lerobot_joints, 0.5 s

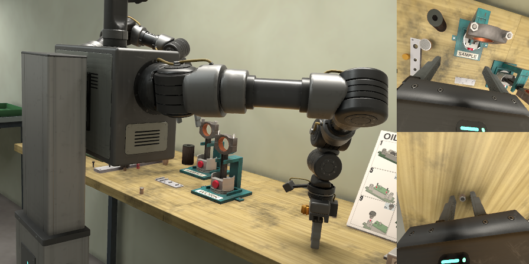R joints 99 57 -126 112 -62 -6 -164, 430 -410 878, 0 0 -100, 81 59 0, 35. L joints 123 39 -124 113 -65 5 -14, 545 299 1074, 26 1 -97, 9 -100 2, 99. Torso joints 774. Base. Camera -503 -1024 1343, 63 76 -18, 77 -63 6
{"right_j1.pos": 98.5, "right_j2.pos": 57.2, "right_j3.pos": -125.5, "right_j4.pos": 112.5, "right_j5.pos": -62.0, "right_j6.pos": -6.1, "right_j7.pos": -164.0, "right_grip.pos": 31, "left_j1.pos": 123.3, "left_j2.pos": 39.4, "left_j3.pos": -123.7, "left_j4.pos": 113.1, "left_j5.pos": -64.9, "left_j6.pos": 4.7, "left_j7.pos": -14.4, "left_grip.pos": 90, "t1.pos": 773.9, "forward.pos": 0.0, "left.pos": 0.0, "turn_left.pos": 0.0}

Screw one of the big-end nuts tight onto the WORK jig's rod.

{"right_j1.pos": 98.5, "right_j2.pos": 57.2, "right_j3.pos": -125.5, "right_j4.pos": 112.4, "right_j5.pos": -62.0, "right_j6.pos": -6.1, "right_j7.pos": -164.1, "right_grip.pos": 0, "left_j1.pos": 123.3, "left_j2.pos": 39.4, "left_j3.pos": -123.7, "left_j4.pos": 113.1, "left_j5.pos": -64.9, "left_j6.pos": 4.7, "left_j7.pos": -14.4, "left_grip.pos": 90, "t1.pos": 773.9, "forward.pos": -0.2, "left.pos": 0.0, "turn_left.pos": 0.0}
